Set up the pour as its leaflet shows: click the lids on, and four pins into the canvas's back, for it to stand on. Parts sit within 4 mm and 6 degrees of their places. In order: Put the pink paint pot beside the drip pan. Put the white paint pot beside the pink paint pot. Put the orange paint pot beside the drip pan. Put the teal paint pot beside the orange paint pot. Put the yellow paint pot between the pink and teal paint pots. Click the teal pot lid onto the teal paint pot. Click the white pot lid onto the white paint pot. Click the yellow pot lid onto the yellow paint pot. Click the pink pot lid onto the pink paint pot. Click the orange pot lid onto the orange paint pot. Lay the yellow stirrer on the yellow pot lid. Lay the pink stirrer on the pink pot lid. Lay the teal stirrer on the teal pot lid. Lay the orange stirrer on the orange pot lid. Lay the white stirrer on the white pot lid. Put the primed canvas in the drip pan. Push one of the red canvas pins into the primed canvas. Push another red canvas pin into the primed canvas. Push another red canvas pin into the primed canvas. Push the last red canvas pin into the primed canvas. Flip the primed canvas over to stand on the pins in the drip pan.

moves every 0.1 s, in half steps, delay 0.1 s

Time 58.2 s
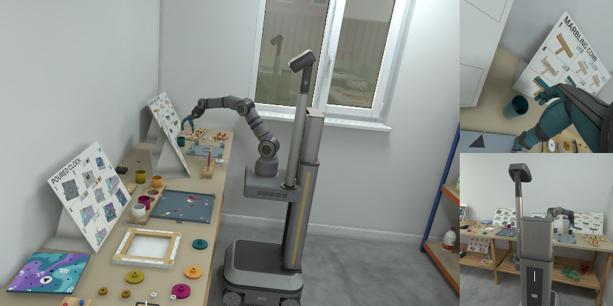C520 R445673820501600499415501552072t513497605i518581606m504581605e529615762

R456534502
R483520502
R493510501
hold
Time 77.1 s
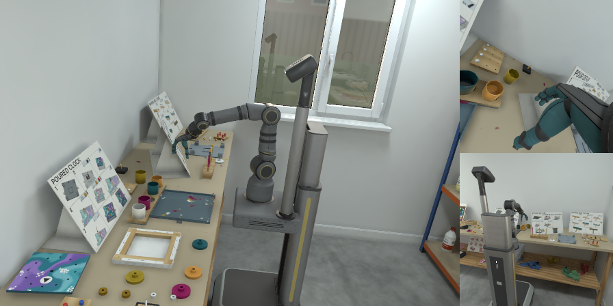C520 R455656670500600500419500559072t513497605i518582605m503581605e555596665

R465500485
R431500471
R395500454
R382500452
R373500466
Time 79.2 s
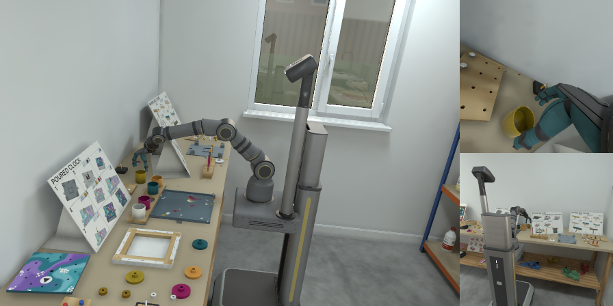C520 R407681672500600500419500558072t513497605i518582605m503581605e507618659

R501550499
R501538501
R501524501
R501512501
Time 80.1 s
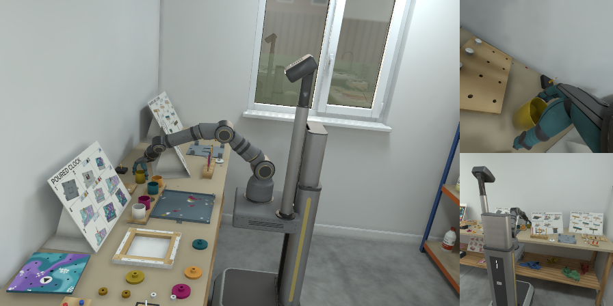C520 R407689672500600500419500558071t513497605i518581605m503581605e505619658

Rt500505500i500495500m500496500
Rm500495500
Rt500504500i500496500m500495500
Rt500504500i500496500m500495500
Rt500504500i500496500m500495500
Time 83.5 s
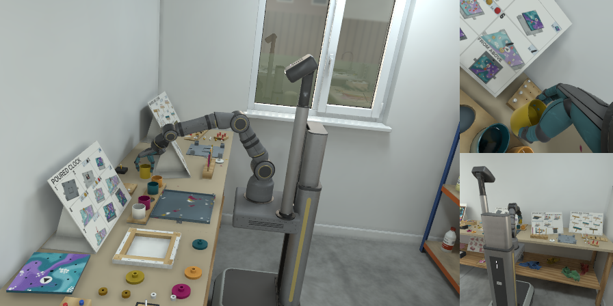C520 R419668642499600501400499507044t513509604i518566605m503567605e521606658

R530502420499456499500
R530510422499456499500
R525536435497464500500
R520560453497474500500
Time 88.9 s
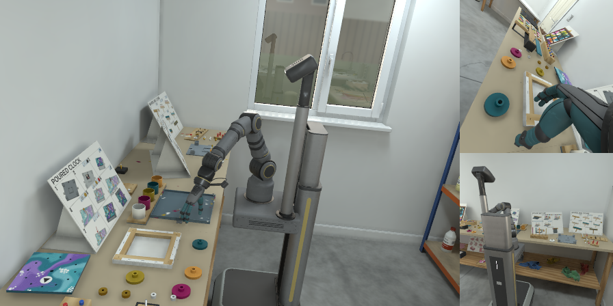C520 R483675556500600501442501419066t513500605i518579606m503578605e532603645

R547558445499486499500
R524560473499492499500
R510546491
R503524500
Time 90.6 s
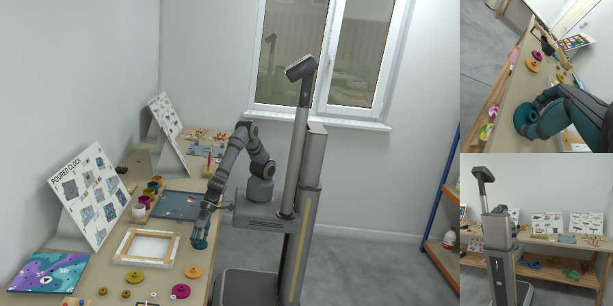C520 R490694546500600500449500414038t513513605i518565606m503564605e528609634

Rt501517497i500488498m500494499
Rt500508499i500495500m500498500
Rt500497501i500502501m500499501
Rt499498502i500499501m500497501
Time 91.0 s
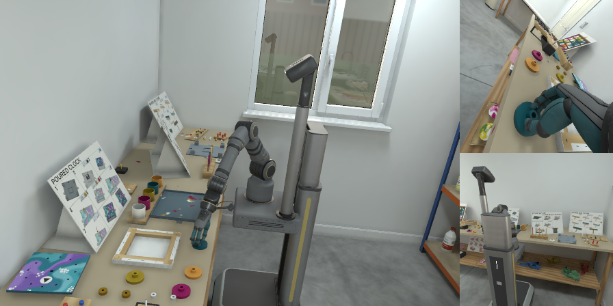C520 R490694547500600500449500414019t513526603i518555604m503560604e528609634

Ri500498501
Rm500495500
Rt500504500i500496500m500495500
Rt500505500i500495500m500495500
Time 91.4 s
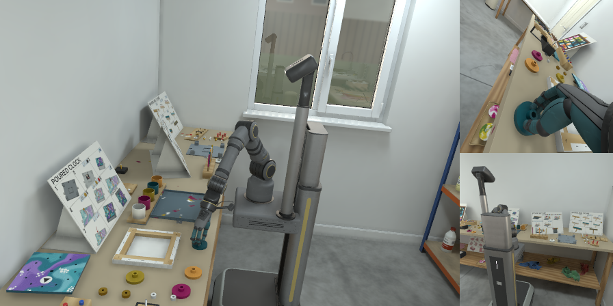C520 R490694547500600500449500414020t513523605i518555605m503557605e528609634

Rt500505500i500494500m500495500
Rt500505500i500500499m500495500
Rt500503499i500497499m500499499
Rt501508497i500494498m500498498
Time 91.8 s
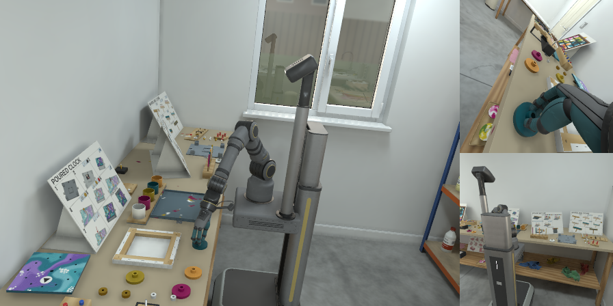C520 R490693546500600500449500414014t513526605i518552605m503552606e528609634

Rt501513496i499491498m500497498
Rt501514495i499490497m500495498
hold
hold
R499464501t501513496
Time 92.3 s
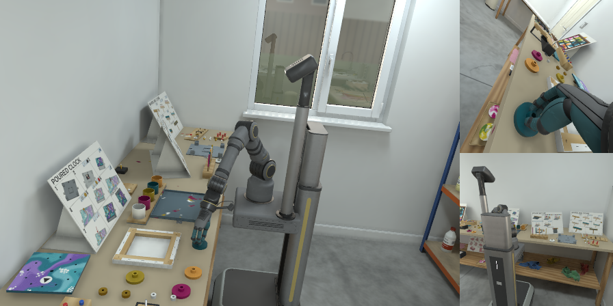C520 R490694546500600500449500414011t513527604i518551605m503552605e528609634

R498424504
R492386512497502500500t501511497i500493498m501496499
R484380527500506500500t501509498i500494498m501497499
R463406555500514500500m501496499
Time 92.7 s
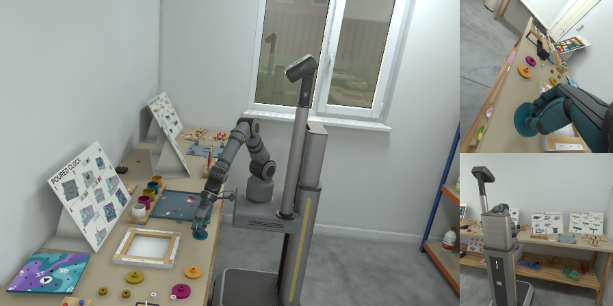C520 R489678548499600499448499415011t513527604i518551605m503552605e531605640

R443440583500522500500t501511496i499493497
R429474606499526499500t501513496i499492497m500495498
R424488616500528500500t501509497i499494498m500496498
R422498617501530499500
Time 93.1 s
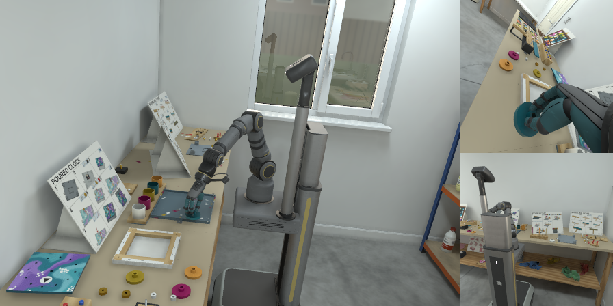C520 R478670564499600499436499423011t513527604i518550605m503552605e535601649

R422500617501530499500t501510497
R422500617501530499500t500510497m500497499
R422498617500530500500
R424498616500530500500
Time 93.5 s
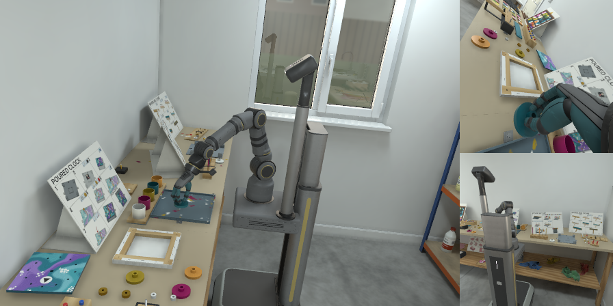C520 R466670582500600500425500434012t513527604i518551605m503552605e537599654

R424498616500530500500
R424500616500530500500
R422500617501530499500
R422500617501530499500t501511497i500493498m501496499
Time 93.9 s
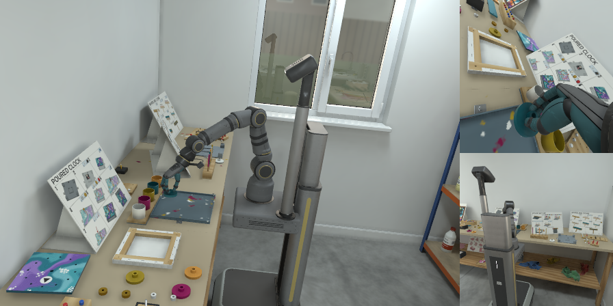C520 R451670605500600499413500451012t512527604i518551605m503552605e537599658

R424498616501530501500t501513496i500492497m501495498
R424500616501530501500t501511497i500493498
R424498616501528501500t501512496i499492498
R427500611500528500500t501511497i499494498
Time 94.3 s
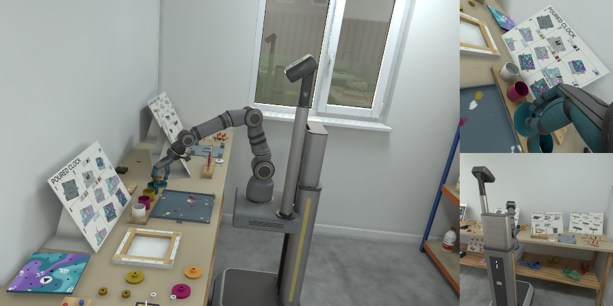C520 R439670623500600500406500466011t513527604i518550605m504552605e534600660

R433500600500526500500t501510497m500496498
R450500576500520500500t501511496
R466500552500512500500t501509497i499495498
R483498526
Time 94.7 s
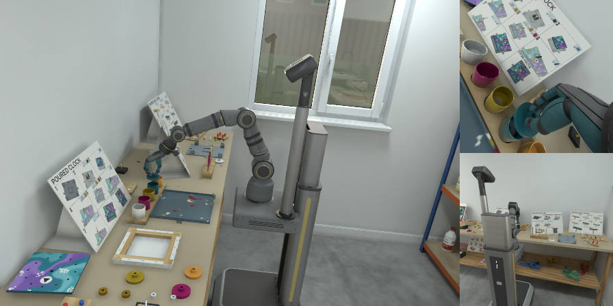C520 R427670640500600500402500480012t513527604i518550605m503552605e526603663

R494498511
R498500504501502501500
hold
hold
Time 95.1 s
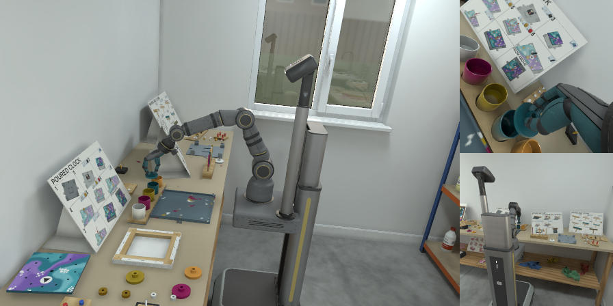C520 R426670641500600500402500482012t513527604i517551605m503552605e526603663

R500498500
hold
R501502499
R509518492
R516536485
R516540488
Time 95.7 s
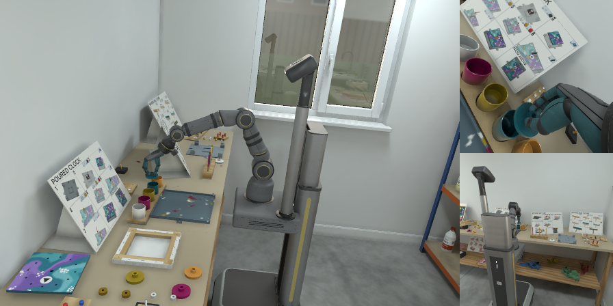C520 R427672640500600500402500482012t513527604i517551605m503552605e526603662

R510532494
R503520500
hold
hold
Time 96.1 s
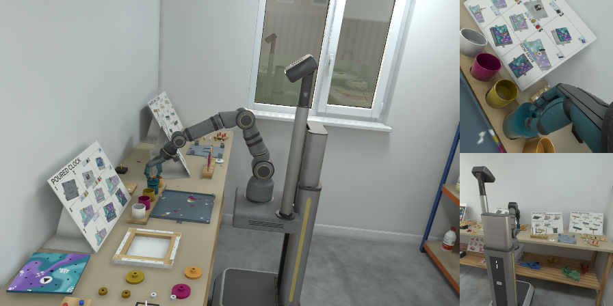C520 R429678639500600500402500482012t513527604i517551605m503552605e526603662

hold
R500506500499500501500
R500512500
R500518500497500500500
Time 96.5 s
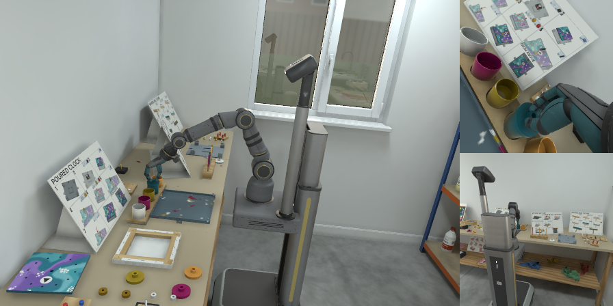C520 R429679639499600500402499482012t513527604i517551605m503552605e526603662

R500520503
R500524503
R500530503500500500500t500512496i500494498m500498500
R500534503t500513496i500493498
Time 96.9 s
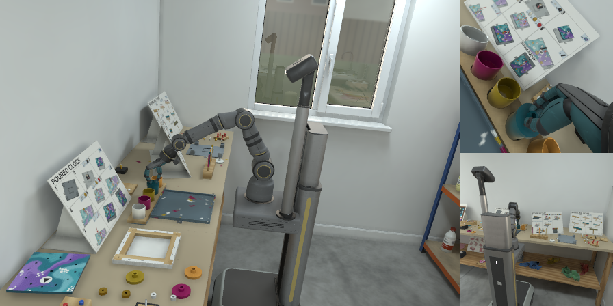C520 R429680639498600499402498482012t513526604i517550605m503552604e525603662

R500532500t501514496i500492497m500496499
R500532500
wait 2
R500518500t501510497i500494498m501496499
R500506500t500503500i500498500m500499500
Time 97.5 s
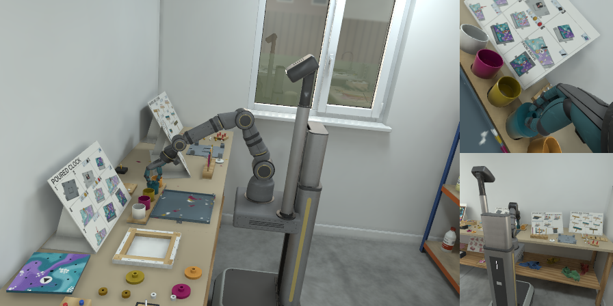C520 R429681639498600499402498482011t513527604i518550605m503552605e524604662

R500502500t500499500i500501500m500501500
R500500500t500499500i500502500m500502500
R500496500t500498500i500502500m500502500
R500486500t500497500i500503500m500503500
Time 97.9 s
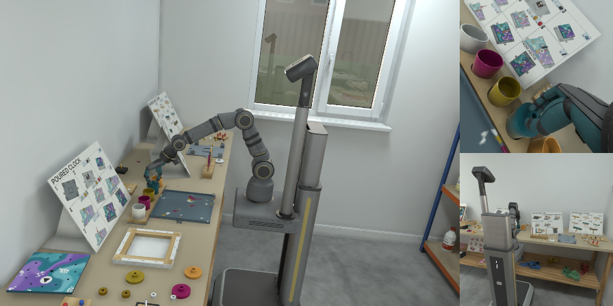C520 R429680639499600499402499482014t513526604i518551605m503554605e525604662

R500452500t500493500i500507500m500506500
R501416504t500491500i500510500m500509500
R509390513500504500500i500509500
R521386524500508500500
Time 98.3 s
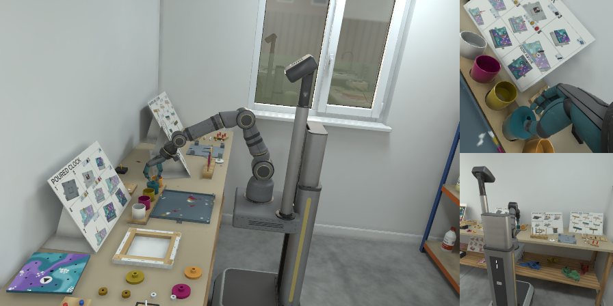C520 R429674639499600499402499482025t513520604i518558605m503559605e527602662

R547412547499516499500
R571446571499524499500t500498500
R588478590499530499500
R592492597500534500500
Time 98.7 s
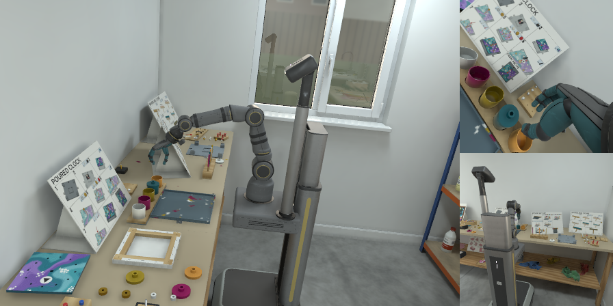C520 R438657648499600499400499492035t512516604i518563605m503564605e543597663

R589500603501534499500
R586502606501534499500
R580502611500534497500
R576502612500536497500
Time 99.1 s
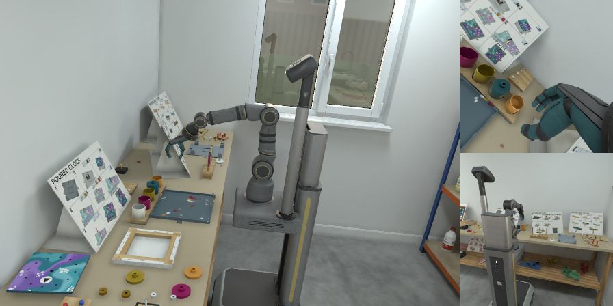C520 R453656666498600499401498513036t512515604i518563605m503564605e559596662

R568502616500536497500e549506483
R565502619501534499500
R562502621501534499500
R561502623501534499500
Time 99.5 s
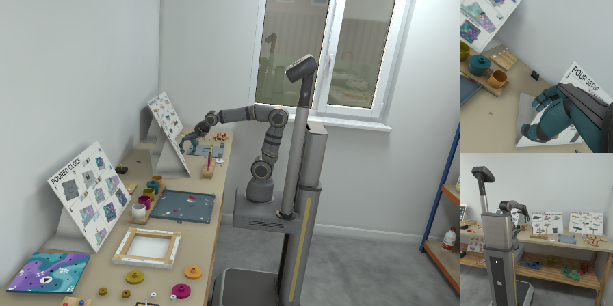C520 R464656683498600499405499531036t512515604i518563605m503564605e566597661

R560500621500534497500
R560500621500534497500
R560500621501534499500
R560500621501534499500
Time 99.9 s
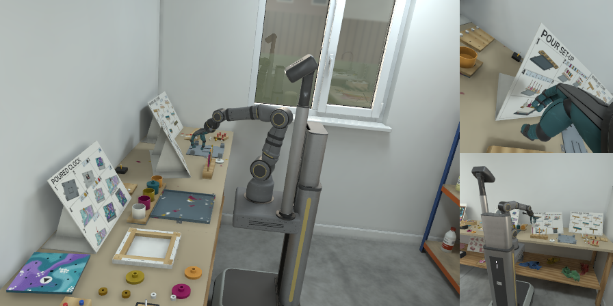C520 R476656707499600499415500552036t512515604i518563605m503564605e568598659

R558500620501534499500
R560500618501534499500
R558500620501534499500
R561500620501534499500
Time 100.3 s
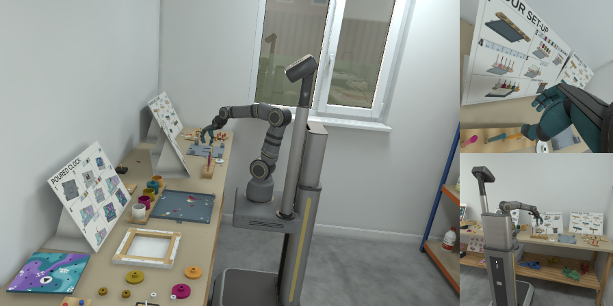C520 R485656726499600499426500567036t512515604i518563605m503564605e566597660

R560500621501534499500
R560504618501534499500
R556520614501532499500
R551542605501530499500
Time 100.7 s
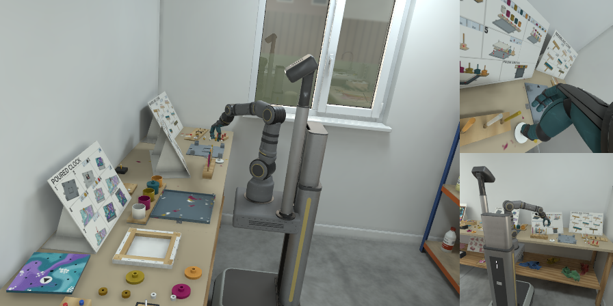C520 R498657750499600499443500582036t512515604i518563605m503564605e557596667

R537576577503522500500
R521604545
R507618517
R501614504500502500500
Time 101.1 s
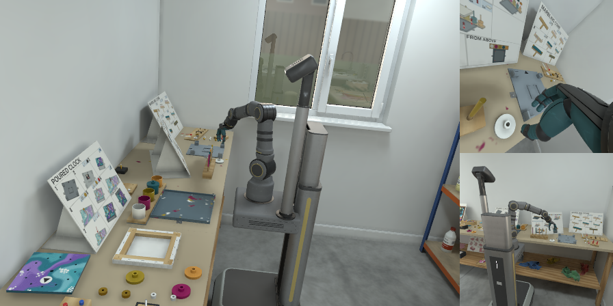C520 R504670763499600500453500588036t512515604i518563605m503564605e548597674

R499586501
R500558500
R499530499
hold
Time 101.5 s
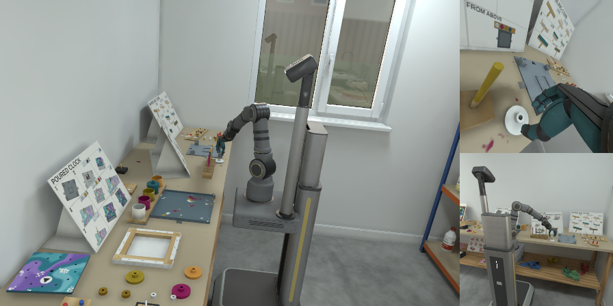C520 R504685763499600500454500589036t512515604i518563605m503564605e544599678

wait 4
R497500500
hold
hold
hold
R494522502
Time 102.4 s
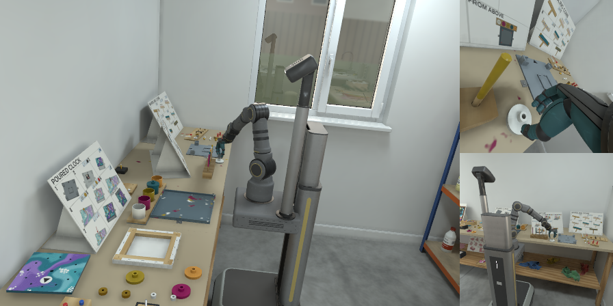C520 R504686763499600500454500589036t512515604i518563605m503564605e543599678

R488542505500500497500
R488548505
R493536504
R499518501
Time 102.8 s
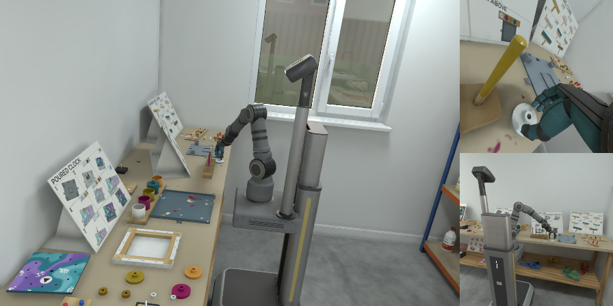C520 R502692764501600500454500589036t512515604i518563605m503564605e540601682

R500510500
Rt500500501
Ri500501501
Rm501500501
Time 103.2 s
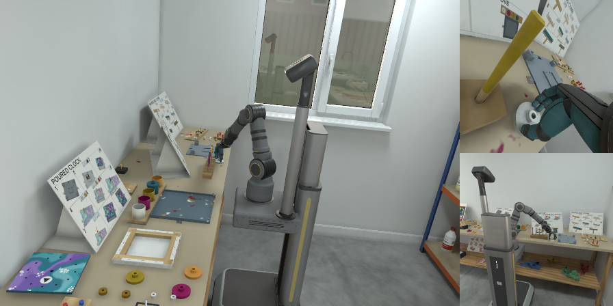C520 R502694764500600500454500589035t512515604i518563605m503563605e540601683

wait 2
Rt500503500i500497500m500497500
Rt500505500i500494500m500494500
hold
R499504499t500505500i500493500m500494500
Rt500505500i500493500m500494500
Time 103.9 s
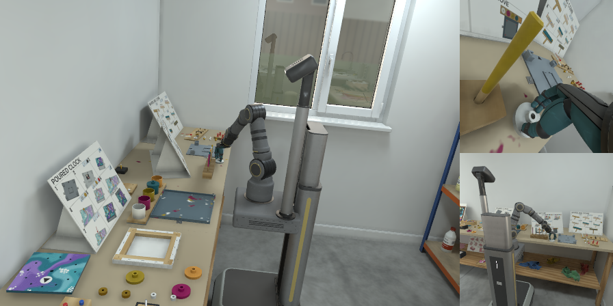C520 R502694764500600500454500589028t513519605i518559606m504558606e540601683

Rt500505500i500492500m500494500
Rt500505500i500492500m500494500
Rt500500499i500492499m500494499
Ri500491499m500494500
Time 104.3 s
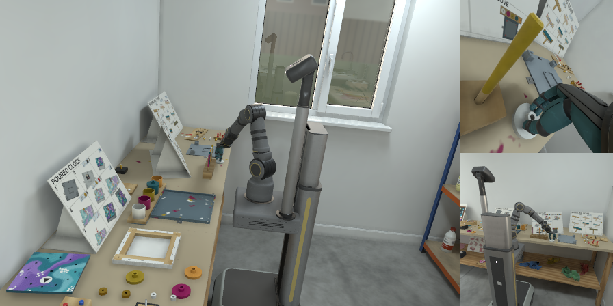C520 R502693764500600501454499589019t513522605i518554606m504552606e540601683

Ri499490499m500495500
Rt500501500m500495500
Rt500501500i499493499m500498499
Rt501508499i500495498
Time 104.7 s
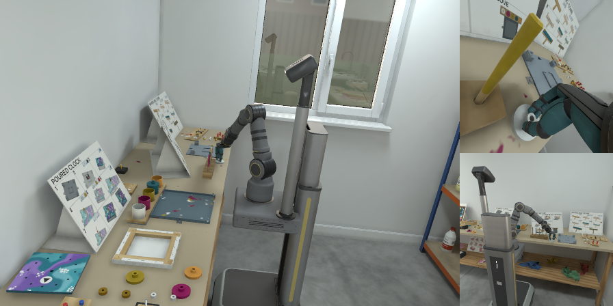C520 R502693764500600501454500589015t512519605i518547607m504546606e540601683

Rt501514497i500494497m500498498
Rt502517496i500492496m500497498
Rt501516496i499491496
Rt501516496i499491497m500495498
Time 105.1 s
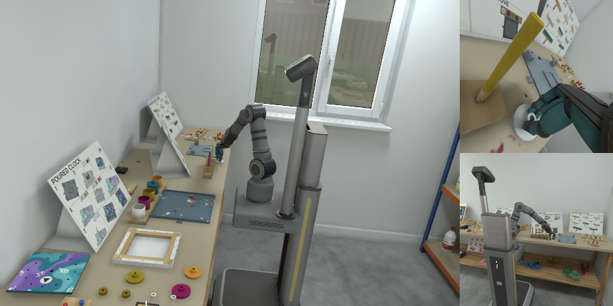C520 R502694763500600500454500589011t512521604i518545606m503546605e540601683

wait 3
R499468501
R497430500
R497388500t501513496i499493497
R499372499t501511497i499494497m501496498
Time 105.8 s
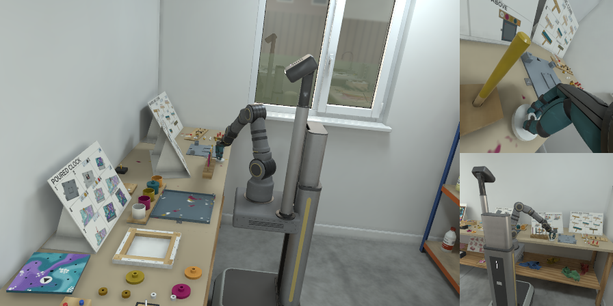C520 R502687764500600500454500589011t512522604i518545606m503546605e542599678

R499366496500500500500t501512497i499493497m501495498
R494370484500496500500t501514497i499492497
R479394455500488500500t501515496i499491497m500494498
R462426421499478499500
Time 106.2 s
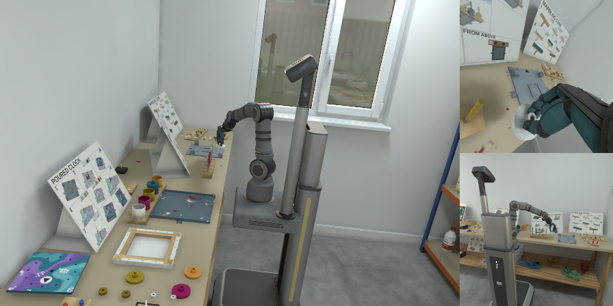C520 R502663762500600501453499588011t512522604i518545606m504547606e551597671

R448462394499472499500m500493497
R445484381499468499500
R442496378500468500500
R441500376499466501500
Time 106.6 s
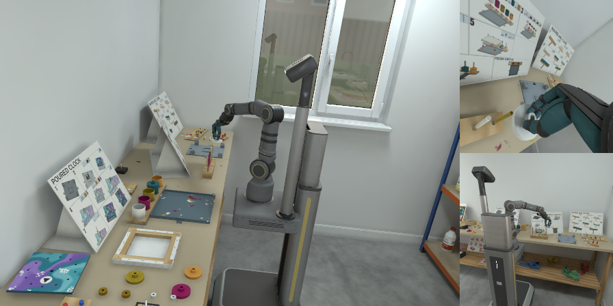C520 R495656746500600501441500581011t512522604i519545606m503547606e560596666

R441502376499468501500
R441502373497466500500
R442502375497466500500
R441500376497466500500
